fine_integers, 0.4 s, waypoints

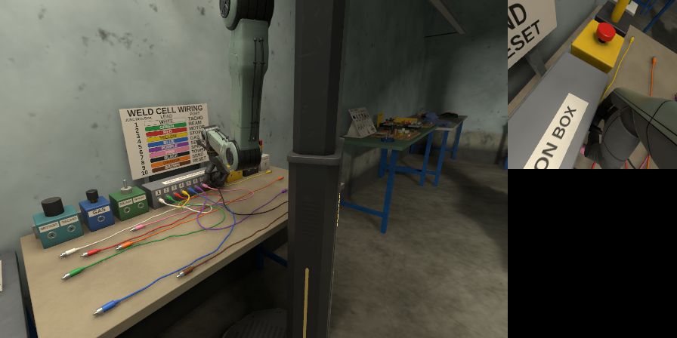R 415 -276 30, 30 40 -86, -42 -76 -50, 0, tips 20 42 127, 24 69 130, 8 54 75, -13 52 68. Base. Camera -198 664 458, 36 -88 -30, -93 -37 -3
41464,-27593,2978,-25489,6900,-2686,2,1985,4239,12678,2444,6908,12985,825,5395,7531,-1340,5203,6764,0,0,0

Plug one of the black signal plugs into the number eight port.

41131,-27295,2978,-25525,6772,-2672,0,2397,5593,12087,2699,5455,12184,824,5355,7603,-1338,5117,6792,50,0,7
